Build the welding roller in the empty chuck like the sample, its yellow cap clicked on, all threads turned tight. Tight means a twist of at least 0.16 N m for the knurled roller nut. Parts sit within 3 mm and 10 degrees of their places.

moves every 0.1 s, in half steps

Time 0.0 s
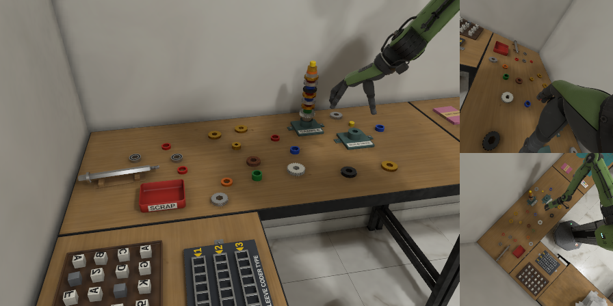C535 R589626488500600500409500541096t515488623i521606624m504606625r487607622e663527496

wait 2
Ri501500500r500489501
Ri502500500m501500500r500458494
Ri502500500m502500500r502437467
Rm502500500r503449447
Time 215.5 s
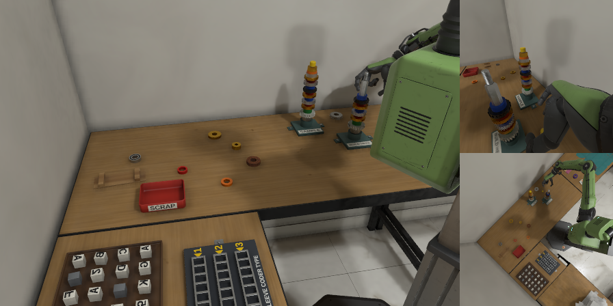C535 R624640546466582455421500561041t515509616i515585618m506544574r490541566e676561498

R564528542497538502500
R563526540498536501500
R563524537498536501500
R560522533497534502500
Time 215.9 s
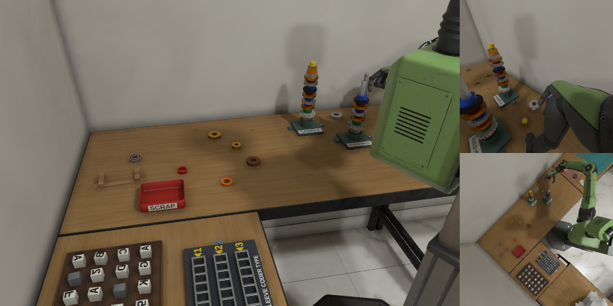C535 R637646555453581464440501580041t515509616i515585618m506544574r490541566e683569494

R553520527498532501500
R542514523498526501500
R530510517500518500500
R518506511499510498500
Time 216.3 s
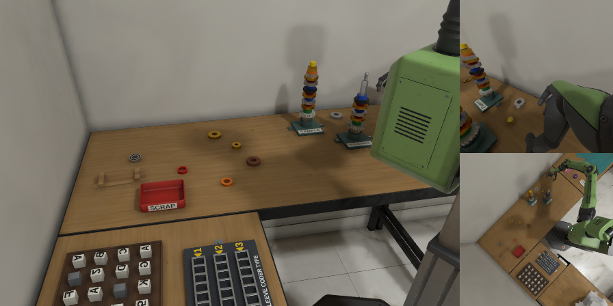C535 R645649559447580472454501589041t515509616i515585618m506544574r490541566e686573491

R507504502499504498500
hold
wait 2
B500500505
B500500519
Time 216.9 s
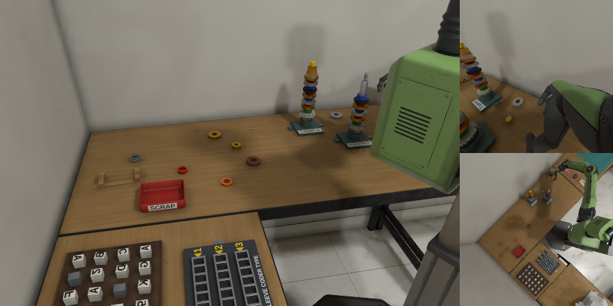C535 R646649559447580472455502589041t515509616i515585618m506544574r490541566e686573491

R497498500 B500500538
B500500552
B500500557
R497500500 B500500551
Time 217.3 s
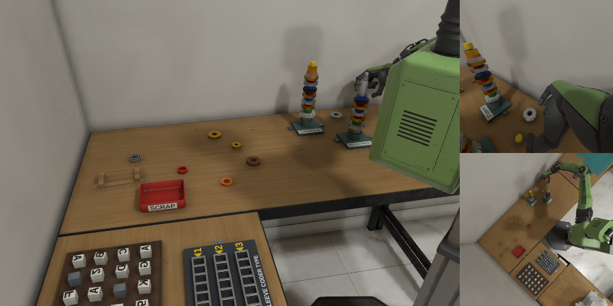C535 R626649563451580466445502583041t515509616i515585618m506544574r490541566e671573501

B500500537
B500500517
R503500500
R506500501
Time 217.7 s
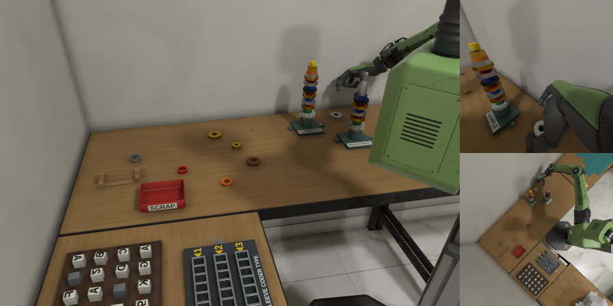C535 R609649565454580461437502578041t515509616i515585618m506544574r490541566e663573506

hold
hold
hold
hold
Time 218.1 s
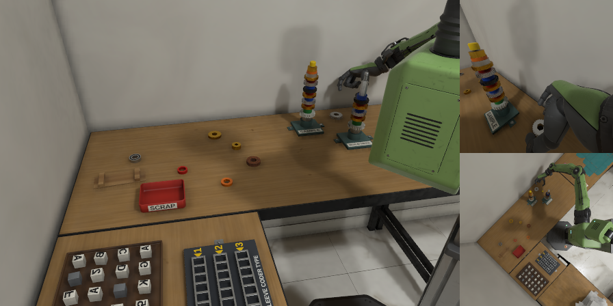C535 R611649565454580462438502578041t515509616i515585618m506544574r490541566e664573506

R500508500e500508500
R500524500e500524500
R500540500e500540500
R500552500e502546499
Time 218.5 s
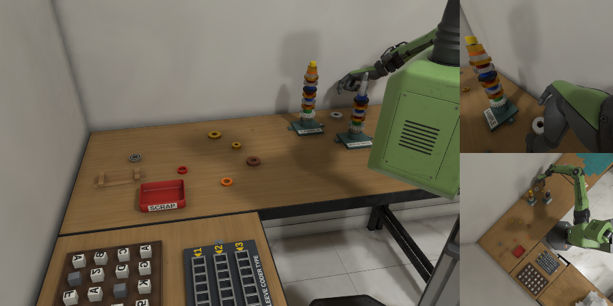C535 R611654564454580462438502578041t515509616i515585618m506544574r490541566e664578506

R500556500e502548499
R498552501e502548499
R498544501e500544500
R498530501e497538502
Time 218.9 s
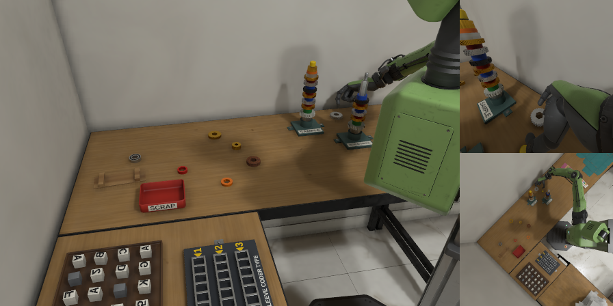C535 R611665564454580462438502579041t515509616i515585618m506544574r490541566e664589506

R500512503
hold
hold
hold
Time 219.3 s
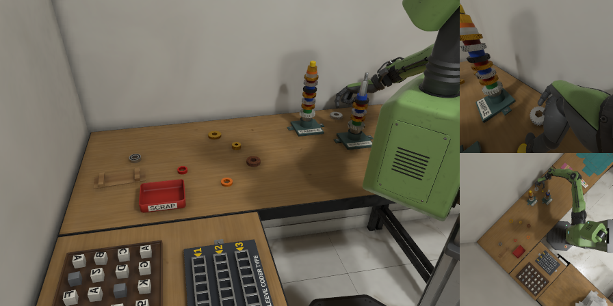C535 R611666565454580462438502578041t515509616i515585618m506544574r490541566e664591506

hold
R500502500
hold
hold
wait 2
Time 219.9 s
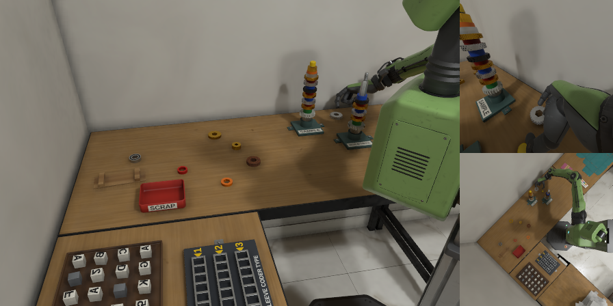C535 R611666565454580462438502578041t515509616i515585618m506544574r490541566e664591506

R504502505500506503500
R508506511499514506500
R515508524501518502500
R523508533502520493500
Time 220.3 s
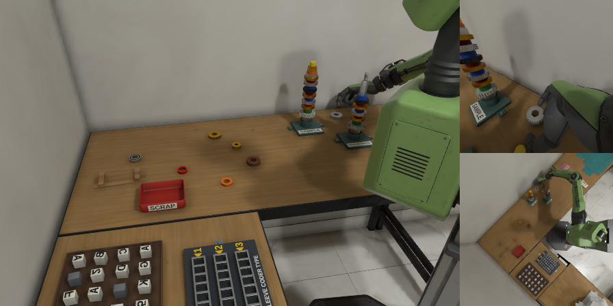C535 R612667567449579466445501583041t515509616i515585618m506544574r490541566e665593505

R521508532504516489500
R516508521504510492500
R507504510502506496500
hold
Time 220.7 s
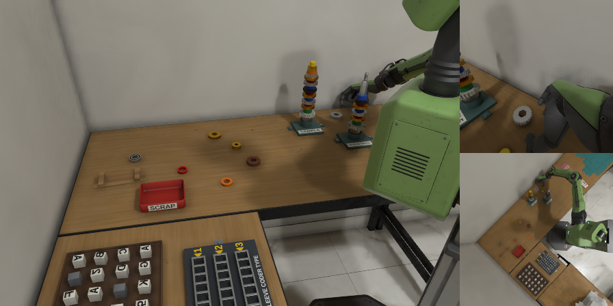C535 R616669572451583472452502588041t515509616i515585618m506544574r490541566e665592505

hold
hold
R500500500
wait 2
R476504495500502500500
R456508491500504500500
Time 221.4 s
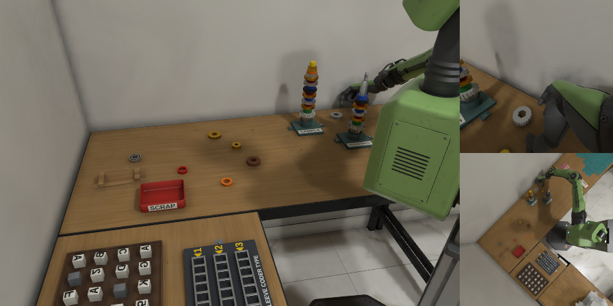C535 R614669572451583472453502588041t515509616i515585618m506544574r490541566e665592505

R450512490502508499500
R460516493502512499500
R471518495502514499500
R482518496502514499500
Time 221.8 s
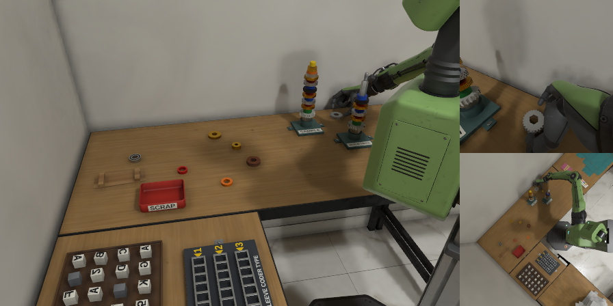C535 R606672571450583477460501592041t515509616i515585618m506544574r490541566e664591506

R492518499502514499500
R497516500502512499500
R499514498502510499500
R499510498500508500500
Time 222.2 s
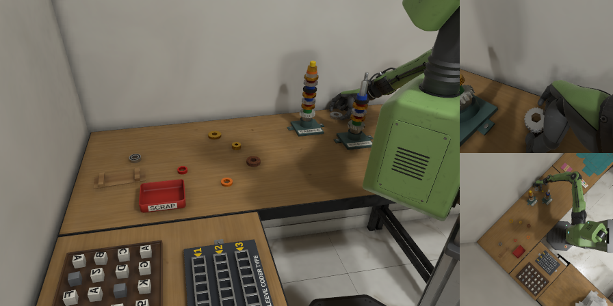C535 R604676571449584483469500595041t515509616i515585618m506544574r490541566e665592505

R499508498500506500500
R498506501500506500500t501503496i500496494
R496508501502510499500t501503500i500497500
R494512499502514499500t500508499i500493499m500500498r500500498
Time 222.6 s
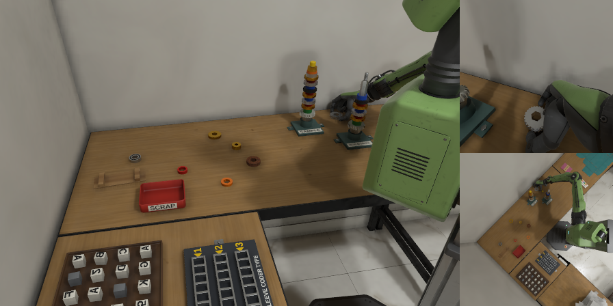C535 R604677571448584486474500597037t516511614i515582615m506544574r490541566e665593505

R495510496500514497500t500512498i501489498m500500497r500500497
R496512495499510498500t499513497i501489497m500500497
R498512497m500500497r500500497
Rt499508498m500500497r500500497
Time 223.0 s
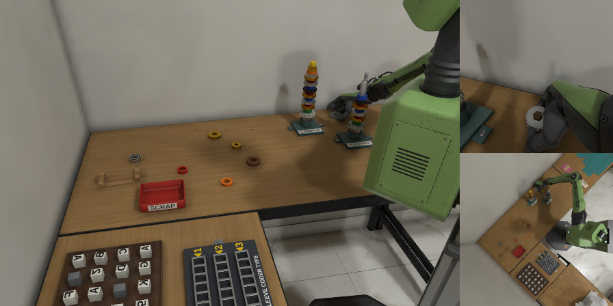C535 R603678571448585490482500598029t517516613i516576613m506544571r490541563e665592505

R500508497500500500500i500494498m500500497
Rt499508498m500500497r500500497
Ri500494498m500500497
hold
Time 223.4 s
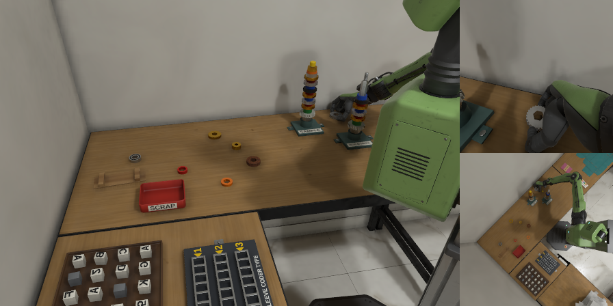C535 R603678571448585490482500598029t517516611i516576612m506544567r490541559e665593505

Rt500508498i501493498m500500497r500501498
R502502499
R502494499e502490499
R502480499i501493498m500501498r500501498e502480499
R500466497e502468499
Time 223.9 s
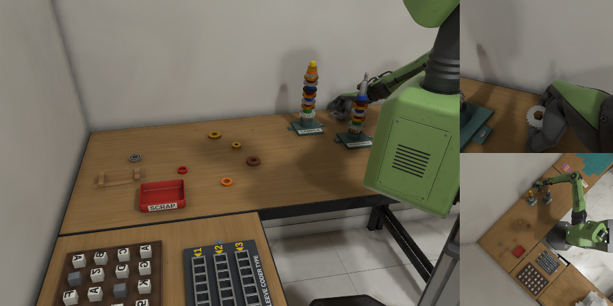C535 R603677571448585490482500598028t516517611i516576612m506544564r490542557e665591505

R500456497e500460500
R499450498e500454500
R500444500e497452502
R500440500e497450502
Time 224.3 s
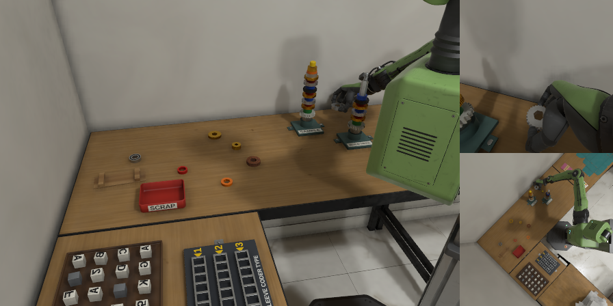C535 R603667571448585490481500598029t516517611i516576612m506545563r490542556e665581505

R502446496e498454501
R504448495e500454500
R504450495e500456500
R502446496e498454501
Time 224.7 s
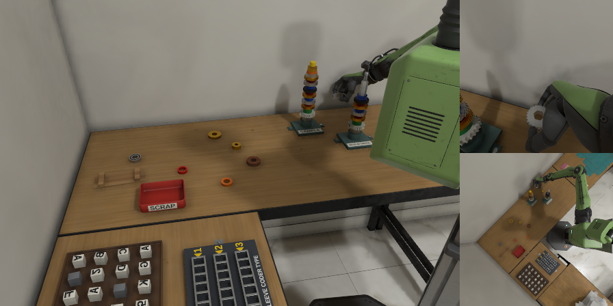C535 R603656571447584489481500598029t516517611i516576612m506545563r490542556e665571505

R502446496e498454501
R504448495e500454500
R504448495e500456500
R502448493e500456500
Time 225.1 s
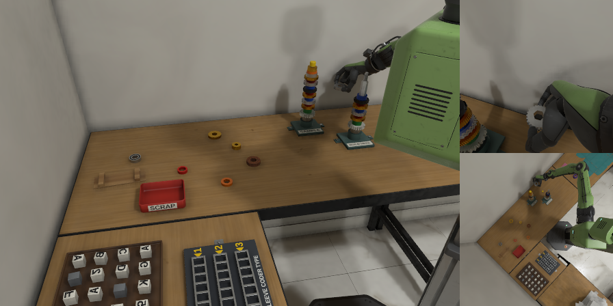C535 R603646571447584489481500598029t516517611i516576612m506545563r490542556e665561505

R502448493e500454500
R502450493e500456500
R504450495e500454500
R502448496e500454500
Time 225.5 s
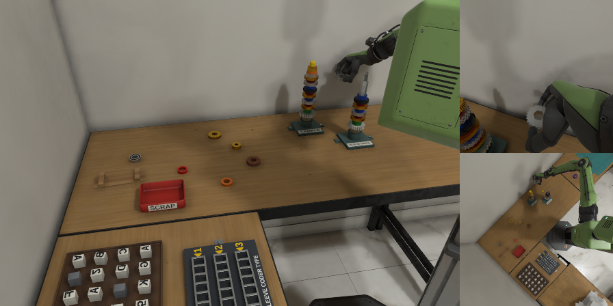C535 R603638571447584489481500598029t516517611i516576612m506545563r490542556e665551505

R502446496e498454501
R502446496e498454501
R504450495e500456500
R504450495e500456500
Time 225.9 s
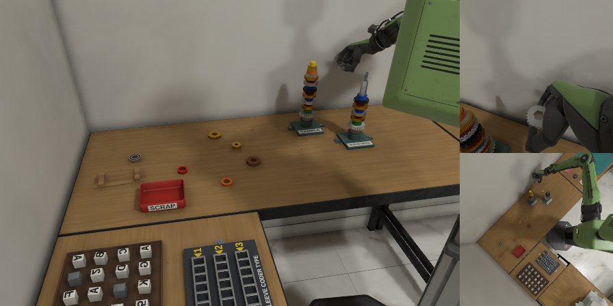C535 R603627571447584489481500598029t516517611i516576612m506545563r490542556e665541505

R501450494e500456500
R501450494e500454500
R502454496e500456500
R502462496e502460499
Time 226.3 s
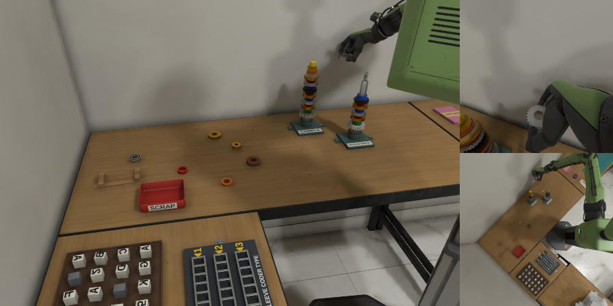C535 R603617571448585490481500598029t516517611i516576612m506545563r490542556e665531505

R502474496e502472499
R500484497e500486500
R498494501e500496500
hold
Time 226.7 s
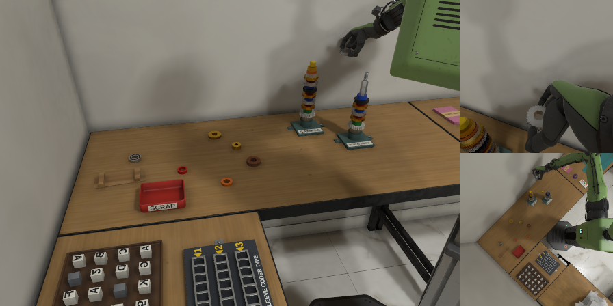C535 R603613570448585490481500598029t516517611i516576612m506545563r490542556e666527505

hold
hold
hold
R499500488500488500500
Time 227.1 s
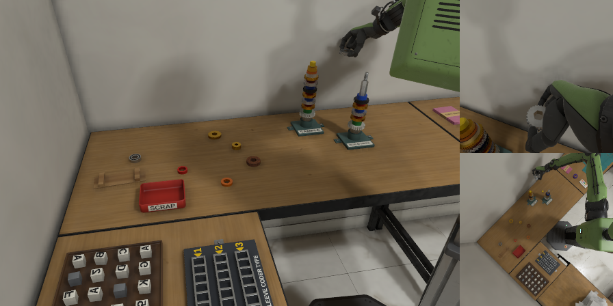C535 R603613571448585490481500598029t516517611i516576612m506545563r490542556e665527505

R498502477500476497500
R496504468500468497500
R493502465500464497500
R494500462500462497500
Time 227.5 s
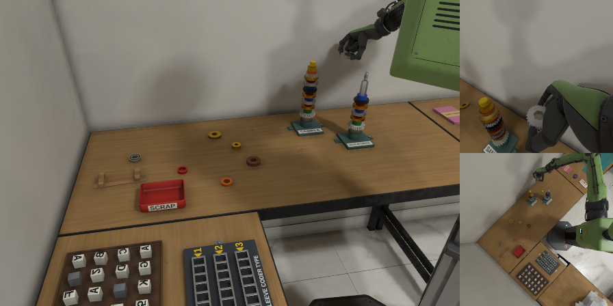C535 R603614564453586480461500592029t516517611i516576612m506545563r490542556e666528504

R495498464500462497500
R497494462500462497500
R497492462500462497500t502508498r500501500
R498492461500464500500
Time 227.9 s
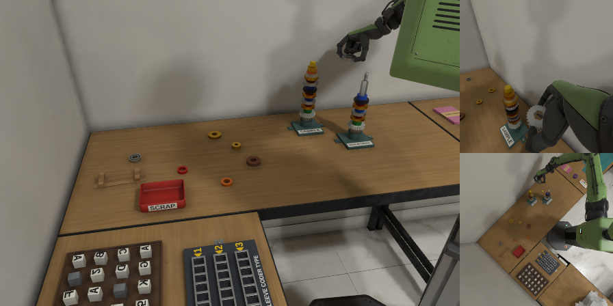C535 R602613555463587466434501575028t517517611i516576612m506545563r490543555e664526506

R499492463500464500500
R503490465500462500500
R503488465500462497500
R505488466499462498500
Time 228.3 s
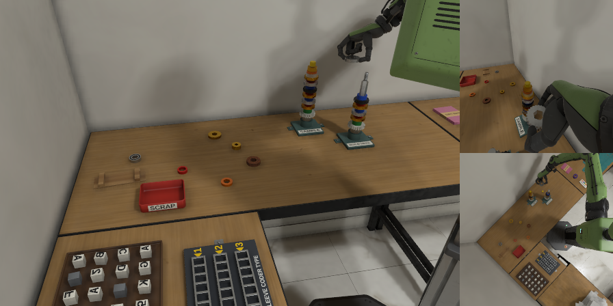C535 R603611547474587458416501554028t518517611i516577612m506545563r490543555e661523507

R506488465500462500500
R507488467500462500500
R507488467497462500500
R509490466497462500500
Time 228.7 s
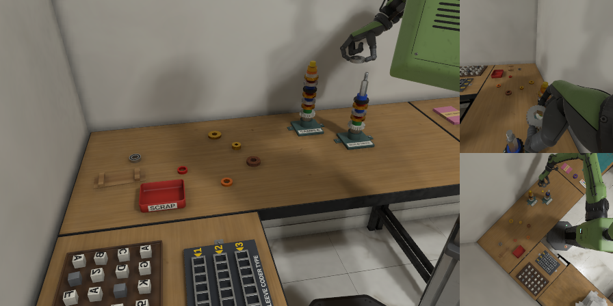C535 R605610540485587452405501532028t518517611i516577612m506545563r490543555e657520510

R509494466498462501500
R510498460498462501500
R510502457497464500500t500507499
R510506457497468500500
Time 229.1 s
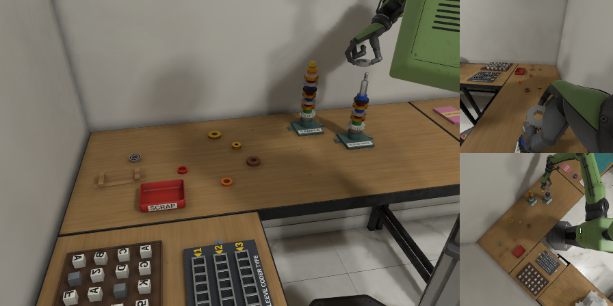C535 R608610531500586448400501502028t518517611i516577612m506545563r490543555e652519512

R509508463498472501500
R508508471498478501500
R506506481497486500500
R503502490497492500500
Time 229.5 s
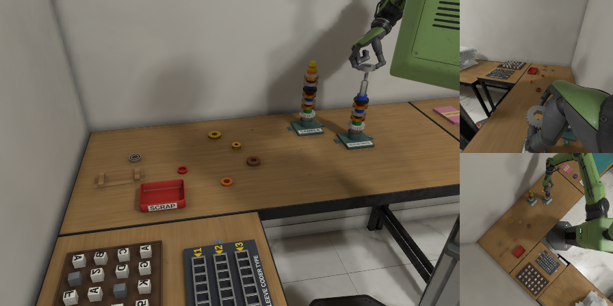C535 R610611526507585448401501488028t517517611i516577612m506545563r490543555e648518514

hold
hold
hold
R499504498e502506499
R499516498e502518499
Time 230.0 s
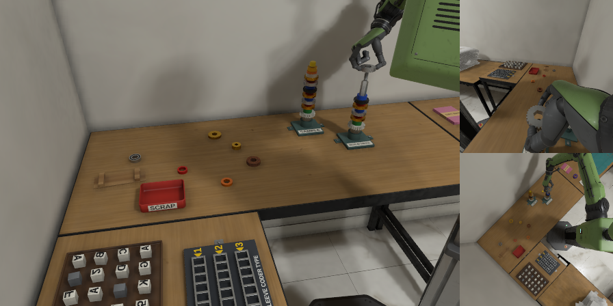C535 R610612525507585447401500487028t517517611i516577612m506545563r490543555e647518514

R498530501e502532499
R500544503e502542499
R498554501e502548499
R498554501e502546499
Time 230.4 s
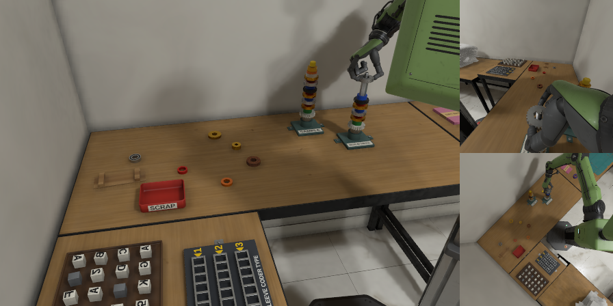C535 R610622525507585448401501487028t517517611i516577612m506545563r490543555e648527514

R498550501e502546499
R498548501e502546499
R498546501498500501500e502544499
R498536501e502544499
